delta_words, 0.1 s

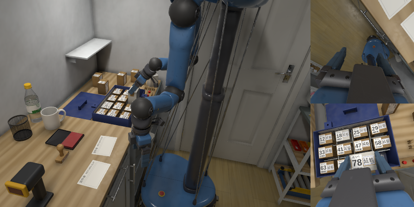R -97 647 1183, -57 81 13, 22 0 98, 74. L -19 639 624, 0 100 0, -38 0 93, 94. Base. Camera 1639, 3 53 85, 100 -6 0

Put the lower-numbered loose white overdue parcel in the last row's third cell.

R right 1 down 35 away 1 tipaway 0 close 3 B500500500
